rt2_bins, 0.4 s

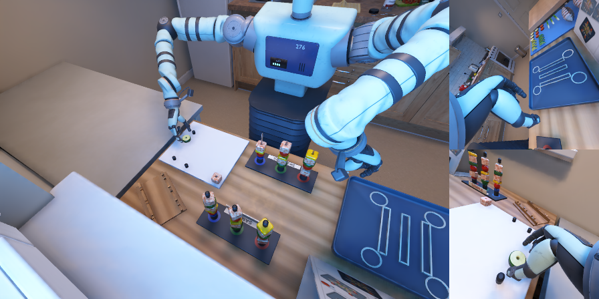R 464 -275 41, -5 42 -91, 99 12 0, 35, tips 13 7 105, 13 71 105, 6 37 62. L 496 294 200, -4 -2 -100, 55 -84 0, 27, tips 13 -12 105, 13 -67 105, 5 -37 62. Base. Camera 857 199 634, -52 -38 -77, -51 86 -8

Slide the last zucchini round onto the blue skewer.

0 129 128 115 128 128 128 174 128 133 128 128 122 128 128 128 128 128 128 128 128 128 128 168 128 128 128 128 128 128 128 128 128 128 128 128
